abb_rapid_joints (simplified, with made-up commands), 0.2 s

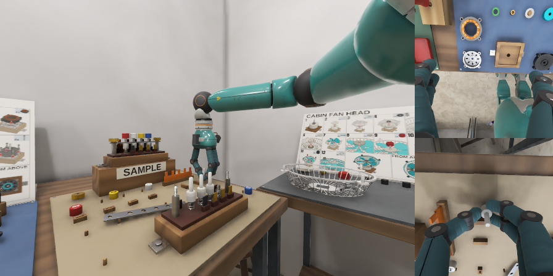R joints 81 87 -53 91 -87 87 20, 522 -421 27, 1 0 -100, -100 -9 -1, 5, tips 0 -11 144, 12 11 146, -12 12 146. L joints 142 90 -84 108 -60 106 -39, 424 285 272, 0 0 -100, 0 -100 0, 126, tips 0 75 145, 12 -74 147, -12 -74 147. Torso joints 389. Base. Head -46 1. Camera 159 -65 158, 70 -72 -2, -72 -70 0
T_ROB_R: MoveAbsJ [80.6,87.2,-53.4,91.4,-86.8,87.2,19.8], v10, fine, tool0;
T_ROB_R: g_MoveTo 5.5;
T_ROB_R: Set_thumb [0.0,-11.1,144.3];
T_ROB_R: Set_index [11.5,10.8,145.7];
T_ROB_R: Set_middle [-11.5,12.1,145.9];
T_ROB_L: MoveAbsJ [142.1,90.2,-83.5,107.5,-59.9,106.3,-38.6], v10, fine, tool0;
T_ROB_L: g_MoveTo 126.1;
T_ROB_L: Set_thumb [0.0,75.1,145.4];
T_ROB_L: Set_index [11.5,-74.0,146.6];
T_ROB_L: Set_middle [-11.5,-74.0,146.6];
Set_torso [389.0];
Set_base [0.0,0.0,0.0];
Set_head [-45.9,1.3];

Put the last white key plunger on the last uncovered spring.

T_ROB_R: MoveAbsJ [81.8,90.0,-51.9,96.4,-84.7,89.6,23.5], v200, fine, tool0;
T_ROB_R: g_MoveTo 0.0;
T_ROB_R: Set_thumb [0.0,-4.9,141.6];
T_ROB_R: Set_index [11.5,6.1,143.9];
T_ROB_R: Set_middle [-11.5,7.2,144.3];
T_ROB_L: MoveAbsJ [142.1,90.3,-83.5,107.6,-59.8,106.3,-38.6], v10, fine, tool0;
Set_base [0.0,-0.2,0.0];
Set_head [-45.8,1.4];
